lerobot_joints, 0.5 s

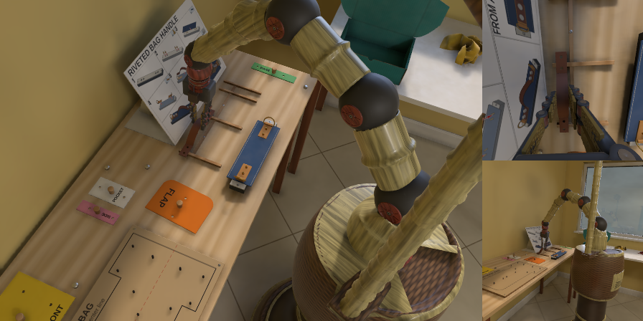R joints 0 44 16 79 0 39 -114, 704 -2 55, 0 0 -100, -92 -39 0, 25. Torso joints 266. Base. Camera -32 624 1172, 38 -45 -81, -69 -72 7
{"j1.pos": 0.3, "j2.pos": 44.5, "j3.pos": 16.5, "j4.pos": 79.5, "j5.pos": 0.2, "j6.pos": 39.3, "j7.pos": -113.6, "grip.pos": 19, "t1.pos": 265.7, "forward.pos": 0.0, "left.pos": 0.0, "turn_left.pos": 0.0}

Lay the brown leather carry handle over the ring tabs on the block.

{"j1.pos": 1.0, "j2.pos": 39.2, "j3.pos": 17.0, "j4.pos": 83.7, "j5.pos": 0.2, "j6.pos": 39.7, "j7.pos": -114.3, "grip.pos": 11, "t1.pos": 265.7, "forward.pos": 0.1, "left.pos": 0.0, "turn_left.pos": 0.0}
